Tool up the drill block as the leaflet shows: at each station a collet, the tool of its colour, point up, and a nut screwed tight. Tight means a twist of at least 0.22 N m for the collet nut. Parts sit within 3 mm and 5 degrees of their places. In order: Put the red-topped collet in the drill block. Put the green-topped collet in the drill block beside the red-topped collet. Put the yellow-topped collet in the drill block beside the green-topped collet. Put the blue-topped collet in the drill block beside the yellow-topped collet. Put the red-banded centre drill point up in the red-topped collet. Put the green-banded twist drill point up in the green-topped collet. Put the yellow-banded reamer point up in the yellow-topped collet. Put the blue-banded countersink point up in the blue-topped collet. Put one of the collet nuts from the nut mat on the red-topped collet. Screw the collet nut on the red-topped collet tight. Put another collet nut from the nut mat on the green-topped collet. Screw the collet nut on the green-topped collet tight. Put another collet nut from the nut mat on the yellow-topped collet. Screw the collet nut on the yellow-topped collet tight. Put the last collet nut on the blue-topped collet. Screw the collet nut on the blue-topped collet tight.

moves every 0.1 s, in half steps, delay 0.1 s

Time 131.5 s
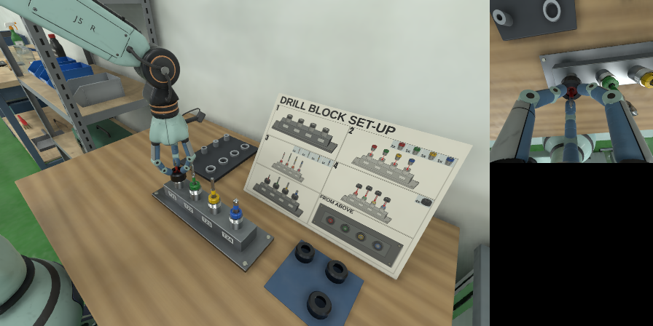C536 R456590371500600500542500409021t500483646i516510647m482509648e397482325

R500500500500388500500i498499499
R500500500500390502500i498499499
R500500500502388502500
R500502500502388500500i500499500
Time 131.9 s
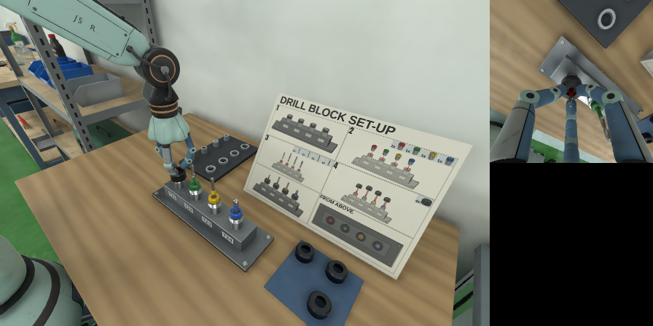C536 R456590371500600500596500470018t500483646i515509646m484509647e397482325

R500502500500390500500
R500500500500390500500
R500500502500390500500i500501500
R500500500500390500500
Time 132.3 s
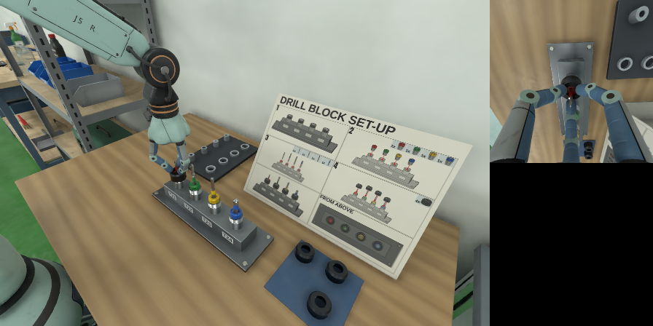C536 R456590371500600500586500550018t500483646i515508647m485509647e397482325

R500500500500390502500
R500500500502390502500
R500500500502390500500
R500500500500390500500
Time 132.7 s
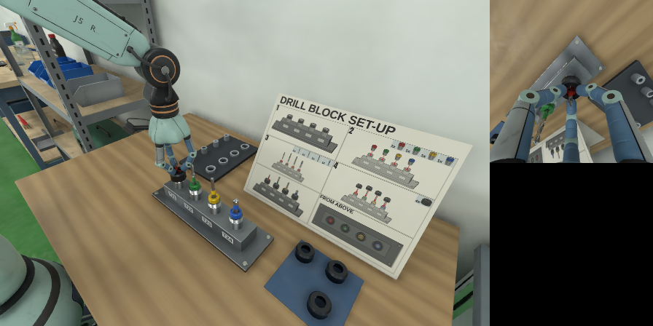C536 R456590371500600500522500598018t500483646i515509646m485509647e397482325

R500500500500390500500
R500502500500390500500
R500502500500390500500
R500500500500390500500
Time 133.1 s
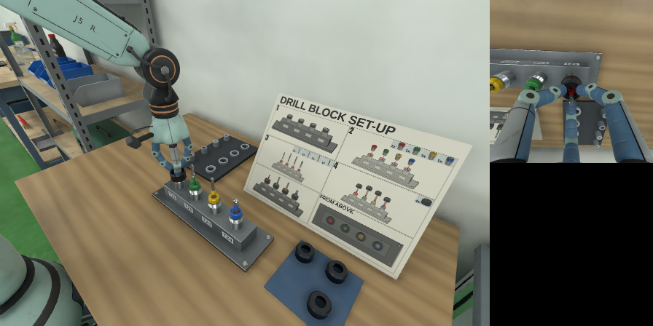C536 R456590371500600500443500582018t500483646i515509646m485508646e397482325

R500500500502398500500
R500500500500434500500
R500500500500476500500
hold
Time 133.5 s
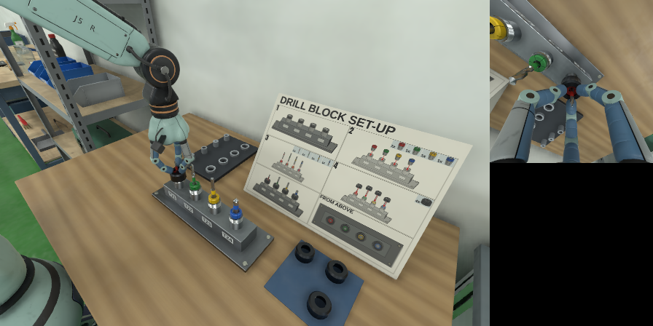C536 R456590371500600500411500545018t500483646i515509646m485509647e397482325

hold
R500508500
R500516500500508500500
R500516498498546500500
R500516498498588500500
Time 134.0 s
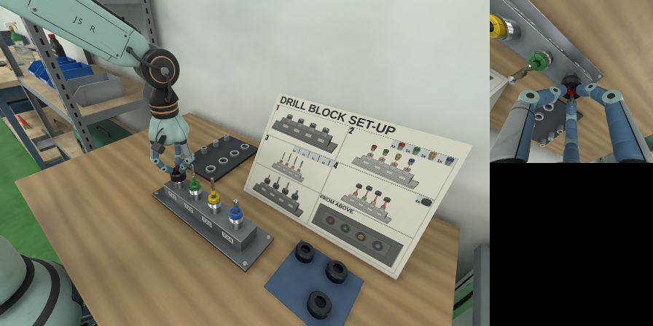C536 R456590371500600501414500551018t500483646i515508645m486509646e397482326

R500516498498606500500
R500516498498610502500i500502502m499500502
R500516500498612502500
R500516498498614500500
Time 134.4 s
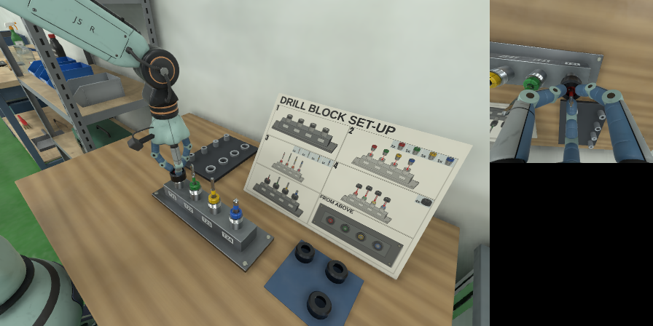C536 R456590371500600501474499597017t500483647i515507646m486509645e397482326

R500516498498612500500i501503502m498500502
R500516498498614502500
R500516498498614502500m498500502
R498516500498614502500i501504503m498501503
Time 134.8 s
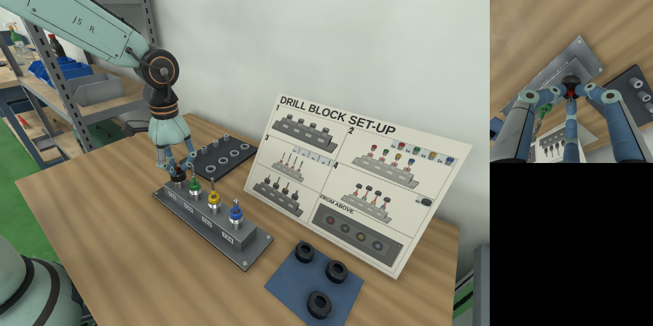C536 R456590371501600501553499585017t500482647i514507646m486508646e397482326

R498516500498612502500
R498516500498610502500i502505503m498501503
R498518500498612502500
R498518500498612502500i503506502m497501502
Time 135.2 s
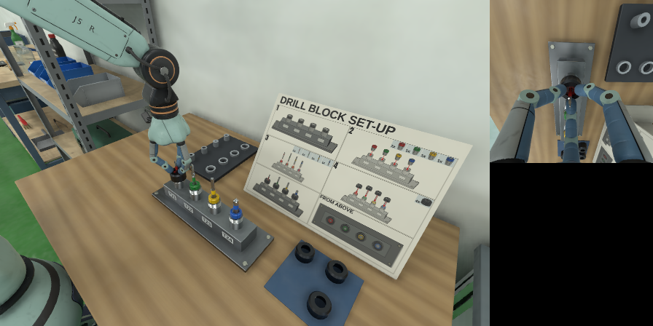C536 R456590371501600500598499518017t500483647i514507646m486508646e397482325

R498518500500612502500
R498518500500614502500
R500518500500614502500i503506502
R500518502500612502500i503506503
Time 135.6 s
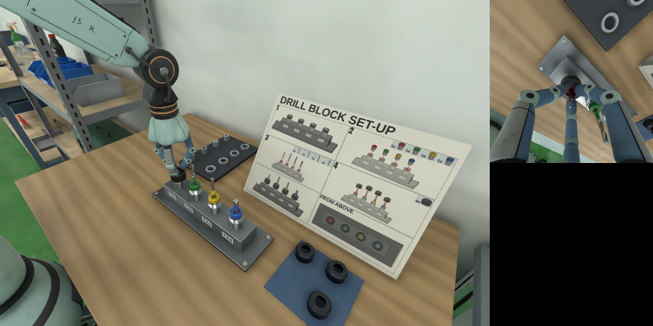C536 R456590370501600500580499440017t500483647i514507646m486509646e397482326

R500516502500612502500i504507503m497501503
R500516502500614502500
R500518500500614500500
R500518500500612500500i505506503
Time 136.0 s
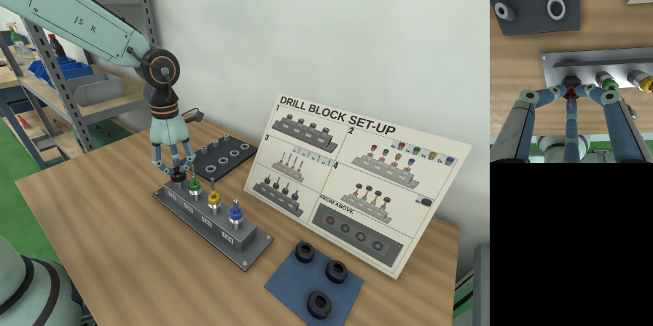C536 R456590371500600500509500400018t500483647i514508646m485509647e397482326

R500518500500612500500
R502516500498604500500i505506503m496500503
R502508500498566500500
R500502500500516500500
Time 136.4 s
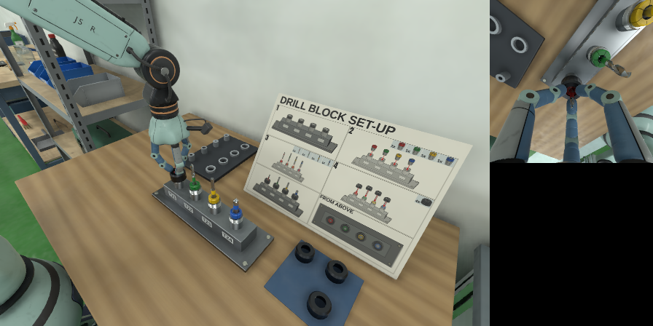C536 R456590371500600500438500421018t500483647i514509647m486509647e398483326

R500502500502456500500i505505502m495500502
R500502500502406500500i501500500m495500501
R500502500500384500500i498496498
R500502500500380500500i497495498m498502500
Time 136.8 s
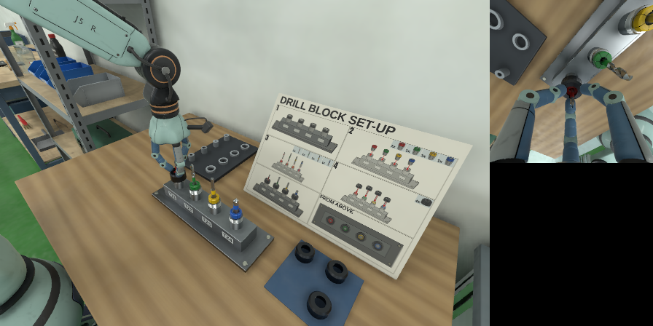C536 R456590371500600500475500403023t500483647i518513649m482508648e397483326

R500500500502378500500m502501498
R500500500502378500500i498498499m504500498
R500502500502380500500
R500502500502380500500
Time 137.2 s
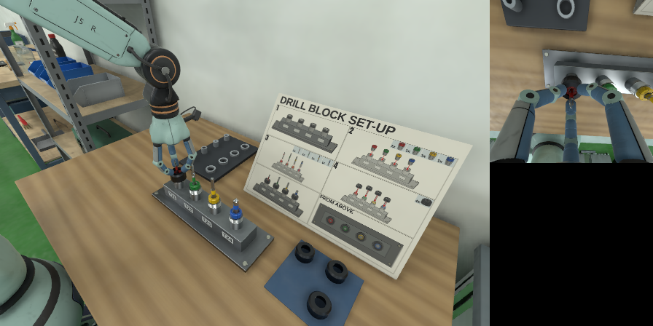C536 R456590371500600500561500421020t500483647i516509647m484509647e397482326

R500500500500380500500
R500500500500380500500
R500500500500380502500
R500500500500380502500
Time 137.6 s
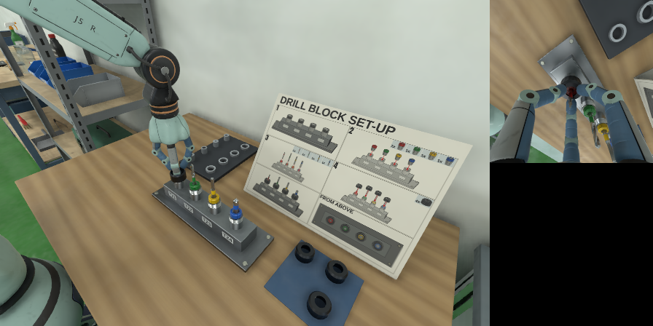C536 R456590371500600500600500498019t500483647i515509647m485509647e397482326

R500500500502378500500
R500502500502380500500
R500500500500378500500
R500500500500380500500
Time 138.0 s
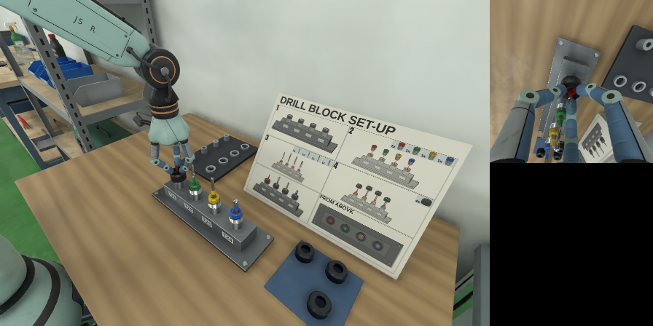C536 R456590371500600500563500578018t500483647i515509647m485508646e397482326

R500500500500380500500
R500500500500380500500
R500500500500378500500
R500500500500380502500
